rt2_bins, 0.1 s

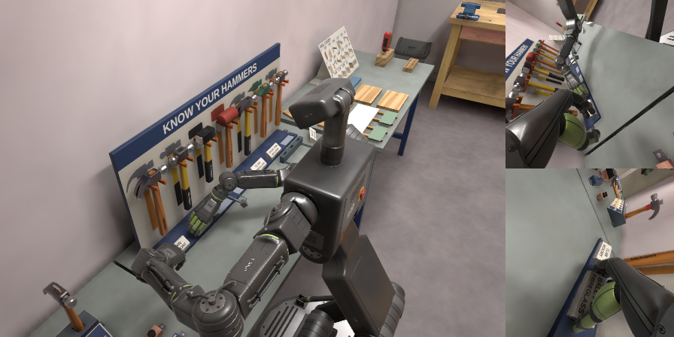R 506 48 29, 42 1 -91, -4 100 -1, 96, tips 14 -12 123, 20 99 124, 3 99 125, -12 98 122, -28 89 109. L 358 372 200, 34 0 -94, 0 100 0, 29, tips 15 -25 124, 24 -69 125, 6 -69 125, -9 -40 66, -21 -39 59. Base. Camera -265 850 1186, 43 -66 -62, -85 -53 -2

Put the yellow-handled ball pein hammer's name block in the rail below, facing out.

0 128 128 128 128 128 128 0 128 125 127 128 130 128 128 130 128 128 130 128 128 130 127 128 128 128 128 128 128 177 128 128 128 128 128 128 128 128 128 128 128 128 128 128 128 128 128 128
